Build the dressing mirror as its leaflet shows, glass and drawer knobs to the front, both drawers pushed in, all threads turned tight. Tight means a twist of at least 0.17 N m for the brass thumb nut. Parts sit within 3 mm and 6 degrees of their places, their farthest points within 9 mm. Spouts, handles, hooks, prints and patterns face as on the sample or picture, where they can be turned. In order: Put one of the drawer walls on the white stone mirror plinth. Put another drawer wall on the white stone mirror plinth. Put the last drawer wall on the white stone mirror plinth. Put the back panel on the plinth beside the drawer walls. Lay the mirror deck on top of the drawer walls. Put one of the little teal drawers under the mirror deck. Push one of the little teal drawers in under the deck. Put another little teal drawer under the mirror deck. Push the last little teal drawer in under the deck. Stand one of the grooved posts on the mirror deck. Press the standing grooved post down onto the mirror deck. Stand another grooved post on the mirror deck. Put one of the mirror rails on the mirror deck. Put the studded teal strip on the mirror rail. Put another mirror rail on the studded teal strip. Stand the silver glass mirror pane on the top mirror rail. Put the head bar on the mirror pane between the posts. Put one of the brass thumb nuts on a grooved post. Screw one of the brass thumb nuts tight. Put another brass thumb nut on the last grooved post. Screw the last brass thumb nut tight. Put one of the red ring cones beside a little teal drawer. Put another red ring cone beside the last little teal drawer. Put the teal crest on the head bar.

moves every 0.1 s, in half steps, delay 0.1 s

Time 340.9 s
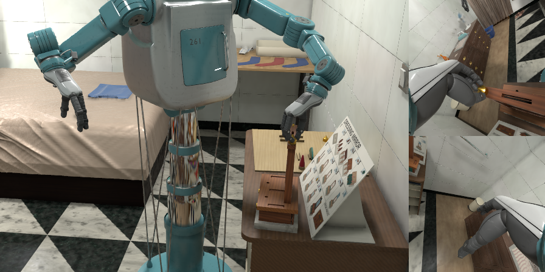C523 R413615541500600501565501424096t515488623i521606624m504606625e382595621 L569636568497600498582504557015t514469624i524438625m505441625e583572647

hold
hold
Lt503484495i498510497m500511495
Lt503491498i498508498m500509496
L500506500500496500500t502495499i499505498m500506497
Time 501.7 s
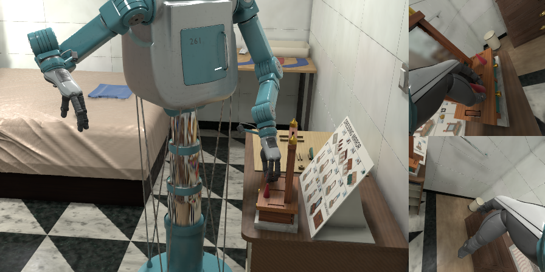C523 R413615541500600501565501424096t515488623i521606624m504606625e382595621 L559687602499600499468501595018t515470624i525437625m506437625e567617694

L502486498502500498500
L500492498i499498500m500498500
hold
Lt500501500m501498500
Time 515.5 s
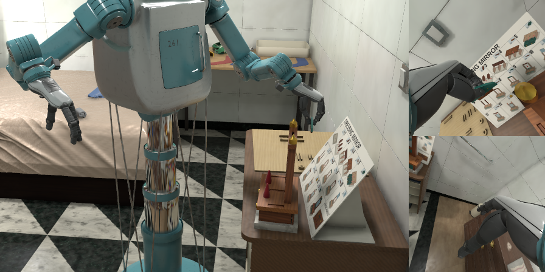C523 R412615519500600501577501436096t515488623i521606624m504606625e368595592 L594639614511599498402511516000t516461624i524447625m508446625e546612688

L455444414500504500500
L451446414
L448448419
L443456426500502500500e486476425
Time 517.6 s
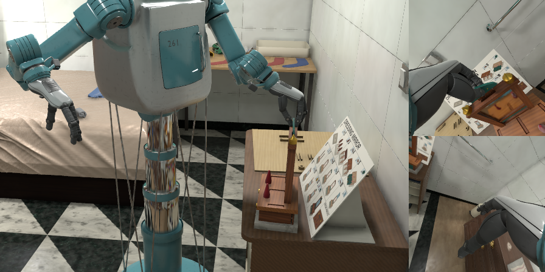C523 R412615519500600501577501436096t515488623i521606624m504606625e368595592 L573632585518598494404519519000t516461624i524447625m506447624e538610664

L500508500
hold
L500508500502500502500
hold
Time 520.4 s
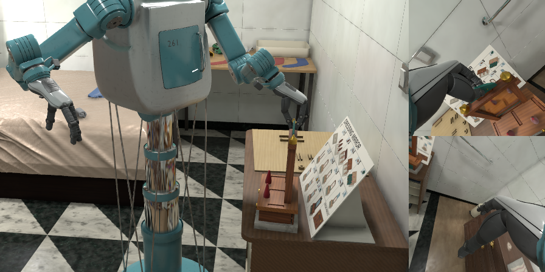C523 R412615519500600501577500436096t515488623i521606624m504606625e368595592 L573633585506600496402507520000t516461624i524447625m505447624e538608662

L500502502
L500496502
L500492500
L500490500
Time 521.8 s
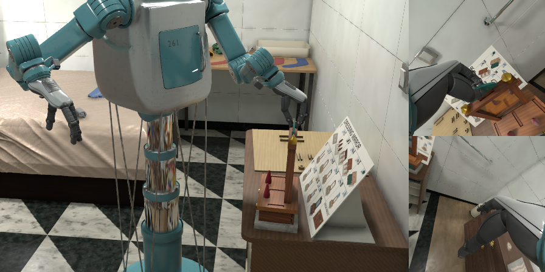C523 R412615519500600501577501436096t515488623i521606624m504606625e368595592 L573632585508600496402508518000t516461624i525448625m505447625e538608661

L500510502
L500510500502500500500
L500506500t505465481i493522488
hold
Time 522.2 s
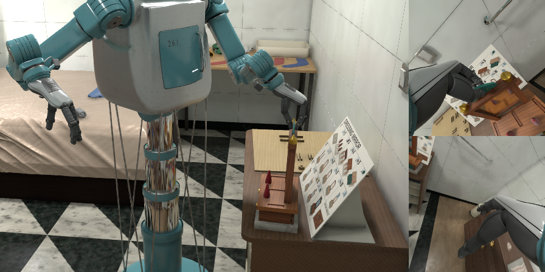C523 R412615519500600501577500436096t515488623i521606624m504606625e368595592 L573634585508600497402508518000t515462624i525448625m505447625e538609661

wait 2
L500506502
L500508502
L501514504500498502500e505500505
L501520506499498504500
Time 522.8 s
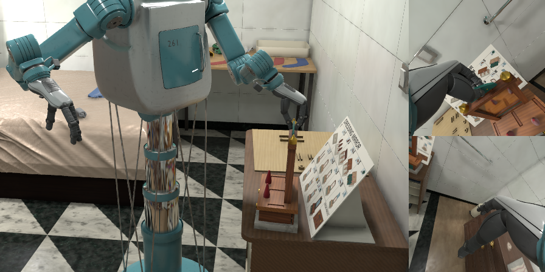C523 R412615519500600501577500436096t515488623i521606624m504606625e368595592 L573634585508600497402508517000t515462624i524448625m505447625e538608661

L501524506
L499528504
L499528504502500502500
L499530504
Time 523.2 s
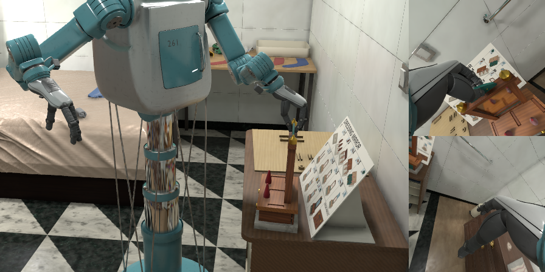C523 R412615519500600501577500436096t515488623i521606624m504606625e368595592 L573636585507600495402508517000t515461624i524448625m505447624e538609662

Lt505463479i495518491
hold
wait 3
L499522504
L499514504502500502500
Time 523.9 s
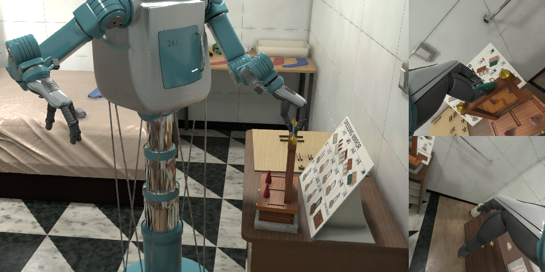C523 R412615519500600501577500436096t515488623i521606624m504606625e368595592 L573636585507600495402508517000t515461624i525447625m505447624e538609662

L499508504
L497502505500500500500
hold
L500502502
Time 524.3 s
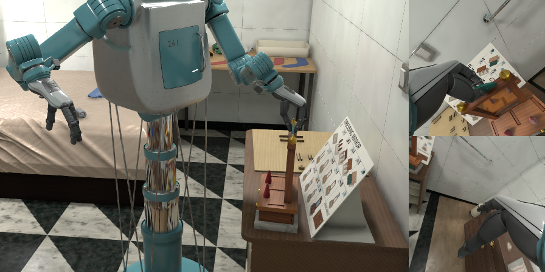C523 R412615519500600501577501436096t515488623i521606624m504606625e368595592 L572636585507600495402507517000t515461624i525447625m505447625e538609662

hold
hold
hold
L501504504
L501506504
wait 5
L500504502t502480492i496509496m500509495
L500502500t499500500i500501500m500501500
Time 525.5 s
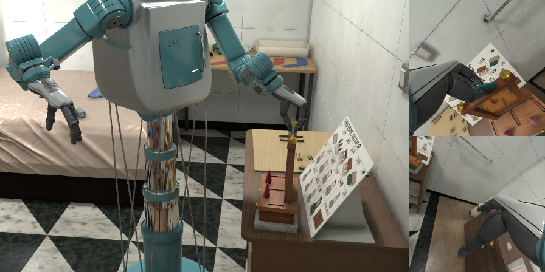C523 R412615519500600501577501436096t515488623i521606624m504606625e368595592 L572636585507600495402508517000t515461624i525447625m505447625e538609663

L500500500t500501500i500499500m500499500
L500498502t500501500i501499500m500499500
L500490500t500501499i500498499m500498499
L500478500t500502499i500498499m500498499
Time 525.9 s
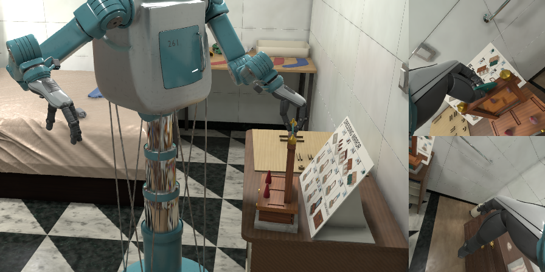C523 R412615519500600501577501436096t515488623i521606624m504606625e368595592 L572636585507600496402507517004t515464624i526445626m505444625e538609662

L500464500t500508500i500490500m500491500
L500458500t500510501i499488501m501489501
L500466498t500507501
L500478498i499496500
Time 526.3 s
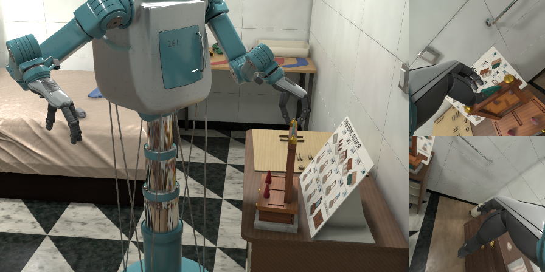C523 R412615519500600501577501436096t515488623i521606624m504606625e368595592 L572628585507600495402507517024t515473624i525434626m506434625e539607660

L500488500
hold
hold
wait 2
L500488500t500505500i500495500m501495500
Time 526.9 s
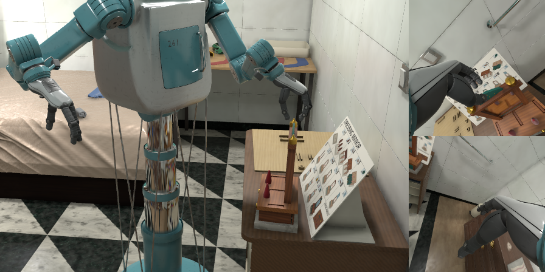C523 R412615519500600501577501436096t515488623i521606624m504606625e368595592 L572626585507600495402507517026t515474625i524433625m506433625e539607660

L500474502t500510500i500490500m501490500
L503468512t500515500i500485500m500485500
L506472527t500517500i499483500m500483500
L511480553t500518500i499483500m500483500e521508539
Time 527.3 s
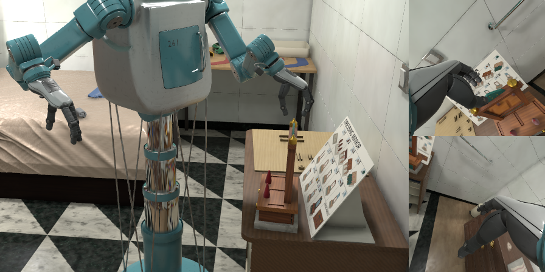C523 R412615519500600501577501436096t515488623i521606624m504606625e368595592 L573621587507600495402507517051t515486625i524420625m506420626e541606660

L516486574t500518500i500483500m500483500
L519490590t500518498i500483499m500483500
L518492592t500512498m500488500
L516492583
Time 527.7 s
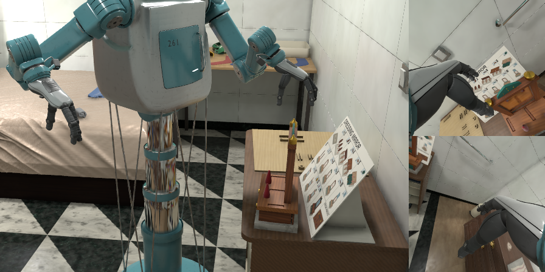C523 R412615519500600501577501436096t515488623i521606624m504606625e368595592 L576618601507600495402508517091t515506625i524399625m507400626e544609670

L515492568
L511494549
L507496531
L503500514
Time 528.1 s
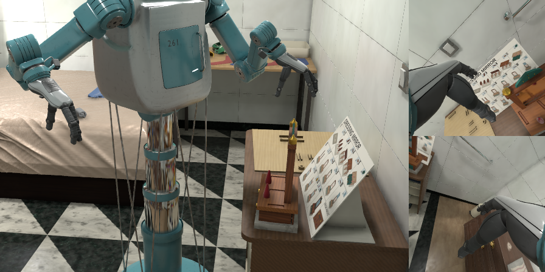C523 R412615519500600501577500436096t515488623i521606624m504606625e368595592 L578616615507600495402508517096t515512623i524395624m507394626e546612682

hold
hold
hold
L500498500
hold
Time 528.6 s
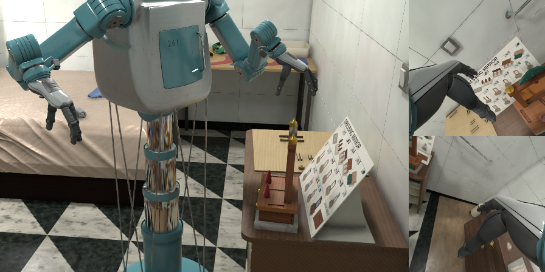C523 R412615519500600501577501436096t515488623i521606624m504606625e368595592 L579617617507600495402507517096t515512623i524395624m507394626e546612684

hold
hold
hold
hold
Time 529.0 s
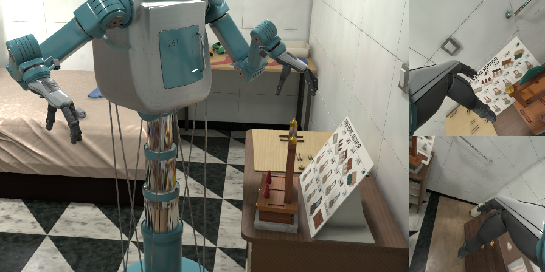C523 R412615519500600501577501436096t515488623i521606624m504606625e368595592 L579616617507600495402507517096t515512623i524395624m507394626e546612684

hold
hold
hold
hold
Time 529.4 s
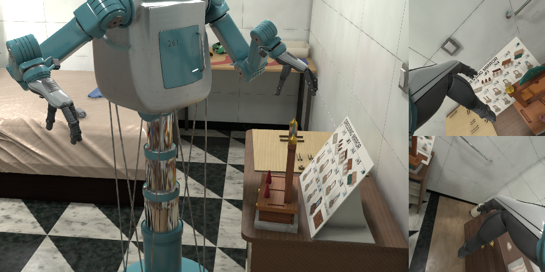C523 R412615519500600501577501436096t515488623i521606624m504606625e368595592 L579616617507600495402507517096t515512623i524395624m507394626e546612684

done
